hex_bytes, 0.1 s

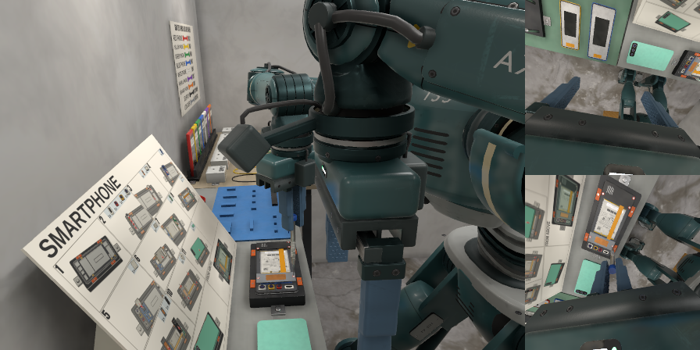R 37 287 542, 0 100 0, 80 0 60, 13. L 65 197 248, 0 100 0, -1 0 100, 110. Base. Camera 1248, -2 35 94, 100 5 0

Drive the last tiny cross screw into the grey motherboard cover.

7FD8038007F97FFAC3FF9800800800800800800000800800800
